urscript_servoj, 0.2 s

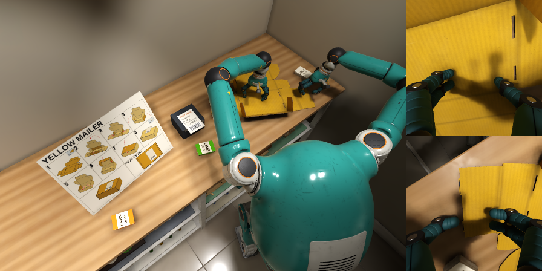R joints 115 83 -83 99 109 -75 -50, 536 -263 20, 0 20 -98, 1 98 20, 47, tips 0 -33 129, 12 32 131, -12 32 131. L joints 140 39 -108 79 -63 70 133, 565 13 19, 0 -1 -100, 30 95 -1, 72, tips 0 45 146, 12 -44 146, -12 -44 147. Torso joints 326. Base. Camera -214 411 976, 52 -9 -85, -17 -98 0
servoj([2.0087, 1.4543, -1.4507, 1.7309, 1.8992, -1.3141, -0.8724]) # right
rq_move(159) # right
set_thumb([0.000, -0.033, 0.129]) # right
set_index([0.012, 0.032, 0.131]) # right
set_middle([-0.012, 0.032, 0.131]) # right
servoj([2.4353, 0.6746, -1.8792, 1.3774, -1.0950, 1.2250, 2.3228]) # left
rq_move(109) # left
set_thumb([0.000, 0.045, 0.146]) # left
set_index([0.012, -0.044, 0.146]) # left
set_middle([-0.012, -0.044, 0.147]) # left
set_torso([0.326])
set_base([0.000, 0.000, 0.0000])

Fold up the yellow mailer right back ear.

servoj([1.9897, 1.4397, -1.4734, 1.7220, 1.8849, -1.2814, -0.8639]) # right
set_thumb([0.000, -0.033, 0.130]) # right
set_middle([-0.012, 0.031, 0.131]) # right
servoj([2.4090, 0.6614, -1.8925, 1.3709, -1.1084, 1.2013, 2.3233]) # left
rq_move(100) # left
set_thumb([0.000, 0.046, 0.146]) # left
set_index([0.012, -0.048, 0.148]) # left
set_middle([-0.012, -0.049, 0.148]) # left
